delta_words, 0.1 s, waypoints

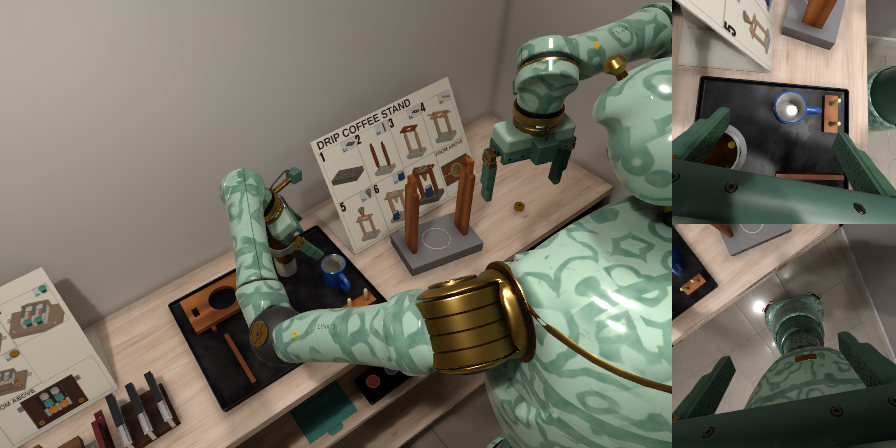R 252 591 631, 0 100 0, 97 0 25, 110. L -138 807 744, 45 87 21, 43 0 -90, 110. Base. Camera 1824, -7 72 69, 100 9 0

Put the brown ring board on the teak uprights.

R right 0 tipaway 0 L right 1 open 1 B490574499
